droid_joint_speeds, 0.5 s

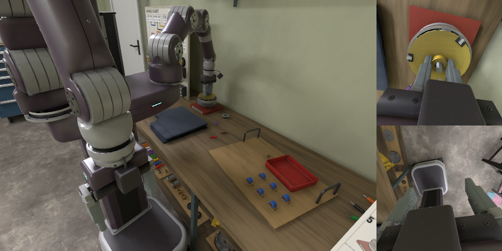R joints -3 15 26 114 0 25 3, 375 -170 236, 0 0 -100, 0 -100 0, 94. L joints 111 56 24 62 0 38 60, -111 645 105, 0 0 -100, 17 99 0, 29. Torso joints 796. Base. Camera 627 -252 555, -61 60 -51, 70 72 1

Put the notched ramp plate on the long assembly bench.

[0.00, 0.00, 0.00, 0.00, 0.00, 0.00, 0.00, 0.00, 0.00, -0.13, 0.00, 0.08, 0.00, 0.06, 0.00, 1.00, 0.000, 0.000, 0.000, 0.000]
